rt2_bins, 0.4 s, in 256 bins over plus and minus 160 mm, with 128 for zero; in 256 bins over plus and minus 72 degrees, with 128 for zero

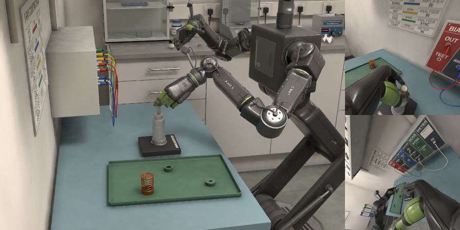R 355 -203 1145, -1 100 -6, 96 -1 -28, 96, tips 15 -12 123, 21 106 124, 4 106 125, -13 107 122, -28 104 102. L 585 134 984, 51 -50 -70, -71 -71 -1, 10, tips 16 -29 124, 15 -62 126, 7 -45 65, -10 -42 59, -21 -41 53. Base. Camera 987 1615 1519, -27 -89 -36, -96 29 0

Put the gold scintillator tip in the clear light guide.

0 128 128 128 128 128 128 0 128 128 128 128 128 128 128 128 128 128 128 128 128 128 128 128 128 121 128 128 128 255 128 128 128 128 128 128 128 128 128 128 128 128 128 128 128 128 128 128
